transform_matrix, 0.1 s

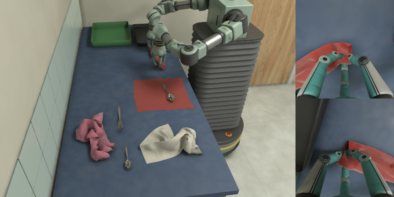R 482 -130 17, 1 0 -100, 1 100 0, 1, tips 0 -8 147, 10 4 147, -5 5 148. L 478 114 16, 0 0 -100, 1 100 0, 3, tips 0 5 147, 8 -7 147, -11 -7 147. Base. Camera 747 1569 874, -11 -79 -61, -99 13 0
right matrix: -1.000 0.009 0.007 0.482 0.009 1.000 0.004 -0.130 -0.007 0.004 -1.000 0.017; gripper: 0.001; thumb: 0.000 -0.008 0.147; index: 0.010 0.004 0.147; middle: -0.005 0.005 0.148
left matrix: -1.000 0.006 0.004 0.478 0.006 1.000 -0.003 0.114 -0.004 -0.003 -1.000 0.016; gripper: 0.003; thumb: 0.000 0.005 0.147; index: 0.008 -0.007 0.147; middle: -0.011 -0.007 0.147
base: 0.000 0.000 0.000

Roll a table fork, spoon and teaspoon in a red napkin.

right matrix: -1.000 0.009 0.006 0.482 0.009 1.000 0.004 -0.130 -0.006 0.004 -1.000 0.015; gripper: 0.055; thumb: 0.000 0.027 0.120; index: -0.032 -0.018 0.104; middle: 0.037 -0.021 0.100
left matrix: -1.000 0.006 0.004 0.478 0.006 1.000 -0.002 0.112 -0.004 -0.002 -1.000 0.015; gripper: 0.051; thumb: 0.000 -0.029 0.119; index: -0.032 0.019 0.104; middle: 0.030 0.017 0.106
